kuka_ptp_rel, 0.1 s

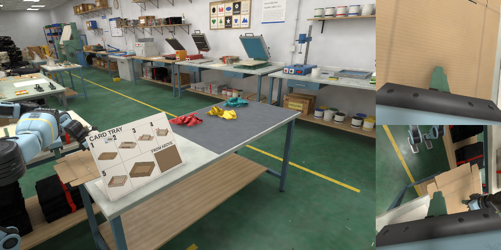R joints 101 63 -82 128 -85 74 -112, 384 -201 986, 1 34 -94, 9 94 34, 0. L joints 90 8 -94 70 54 -59 70, 596 -27 819, 40 -18 -90, -7 -98 16, 0. Torso joints 457. Base. Camera 282 -1254 1474, 58 71 -40, 76 -64 -5

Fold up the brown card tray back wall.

L: PTP_REL {A1 -0.43, A2 0.95, A3 0.22, A4 2.98, A5 -0.02, A6 -1.18, A7 1.29}
